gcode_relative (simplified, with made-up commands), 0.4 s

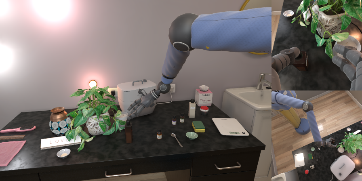R 1019 -519 171, 67 36 -65, 47 -88 0, 78, tips 0 -52 177, 15 49 178, -15 49 178. Camera 437 280 670, 53 -78 -33, -84 -55 -4

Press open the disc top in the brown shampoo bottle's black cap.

G91 G1 X0.3 Y-0.1 Z-8.2
